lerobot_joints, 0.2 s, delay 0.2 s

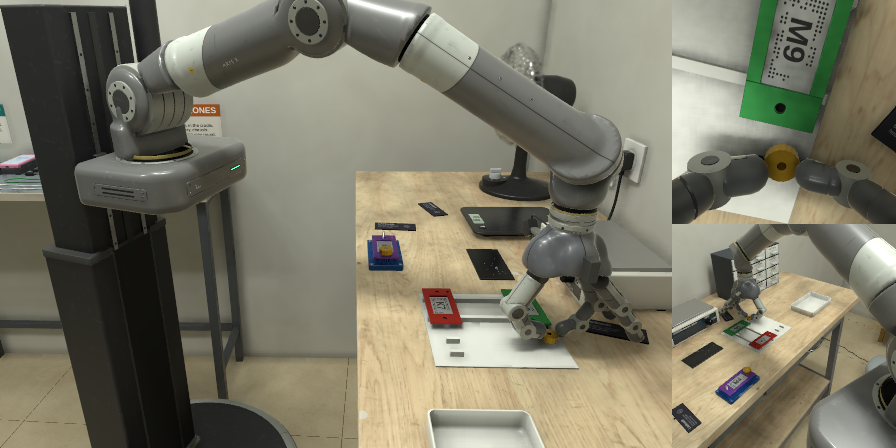R joints 9 64 13 59 -33 69 -45, 775 -38 17, 0 0 -100, 87 50 0, 17, tips 0 -23 158, 30 119 162, 0 18 160, -30 117 163. Torso joints 822. Camera 705 -758 459, -33 87 -38, 94 35 -1
{"j1.pos": 9.5, "j2.pos": 63.6, "j3.pos": 13.1, "j4.pos": 58.9, "j5.pos": -32.7, "j6.pos": 69.3, "j7.pos": -45.4, "grip.pos": 11, "thumb_x.pos": 0.0, "thumb_y.pos": -22.7, "thumb_z.pos": 157.8, "index_x.pos": 30.3, "index_y.pos": 118.9, "index_z.pos": 161.9, "middle_x.pos": 0.0, "middle_y.pos": 17.8, "middle_z.pos": 159.9, "ring_x.pos": -30.3, "ring_y.pos": 117.5, "ring_z.pos": 162.9, "t1.pos": 821.8}

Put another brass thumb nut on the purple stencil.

{"j1.pos": 9.5, "j2.pos": 61.0, "j3.pos": 13.0, "j4.pos": 59.4, "j5.pos": -32.9, "j6.pos": 71.8, "j7.pos": -46.5, "grip.pos": 2, "thumb_x.pos": 0.0, "thumb_y.pos": -20.5, "thumb_z.pos": 157.3, "index_x.pos": 30.3, "index_y.pos": 110.8, "index_z.pos": 167.6, "middle_x.pos": 0.0, "middle_y.pos": 15.5, "middle_z.pos": 158.4, "ring_x.pos": -30.3, "ring_y.pos": 110.9, "ring_z.pos": 167.5, "t1.pos": 821.9}
